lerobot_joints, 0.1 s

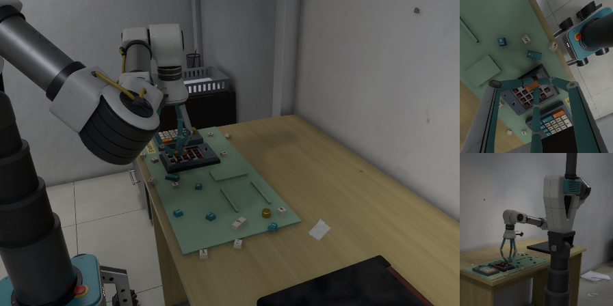R joints 43 33 -70 124 52 -103 -39, 416 -63 58, -1 0 -100, -47 88 1, 12, tips 0 -14 199, 9 5 199, -12 7 200. Torso joints 401. Base. Camera 222 -960 528, 32 82 -47, 93 -37 -2
{"j1.pos": 42.5, "j2.pos": 33.2, "j3.pos": -69.9, "j4.pos": 123.5, "j5.pos": 52.1, "j6.pos": -102.6, "j7.pos": -39.2, "grip.pos": 7, "thumb_x.pos": 0.0, "thumb_y.pos": -13.6, "thumb_z.pos": 199.3, "index_x.pos": 8.8, "index_y.pos": 5.0, "index_z.pos": 199.4, "middle_x.pos": -12.0, "middle_y.pos": 7.0, "middle_z.pos": 200.0, "t1.pos": 400.6, "forward.pos": 0.0, "left.pos": 0.0, "turn_left.pos": 0.0}

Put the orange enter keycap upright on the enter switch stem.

{"j1.pos": 41.3, "j2.pos": 33.8, "j3.pos": -70.7, "j4.pos": 124.7, "j5.pos": 50.4, "j6.pos": -102.0, "j7.pos": -38.2, "grip.pos": 0, "thumb_x.pos": 0.0, "thumb_y.pos": -8.3, "thumb_z.pos": 198.5, "index_x.pos": 6.6, "index_y.pos": 3.2, "index_z.pos": 198.7, "middle_x.pos": -6.4, "middle_y.pos": 1.7, "middle_z.pos": 197.7, "t1.pos": 400.6, "forward.pos": 0.0, "left.pos": 0.1, "turn_left.pos": 0.0}
